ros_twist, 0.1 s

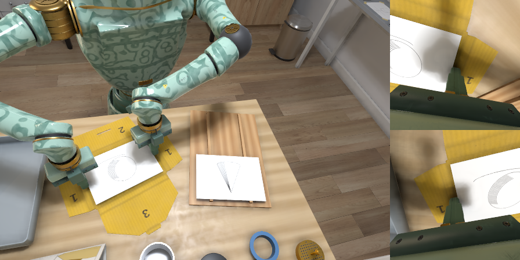R 524 -308 797, 12 3 -99, -14 99 1, 0. L 495 -84 796, 13 2 -99, -15 99 0, 0. Base. Camera 877 -203 1479, -48 33 -81, 43 90 11

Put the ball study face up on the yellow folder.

right_twist: {linear: {x: 0.004, y: -0.024, z: 0.000}, angular: {x: 0.00, y: 0.00, z: 0.00}}
right_gripper: {position: 0.000}
left_twist: {linear: {x: -0.005, y: 0.022, z: 0.001}, angular: {x: 0.00, y: 0.00, z: 0.00}}
left_gripper: {position: 0.000}
cmd_vel: {linear: {x: 0.000, y: 0.000}, angular: {z: 0.00}}
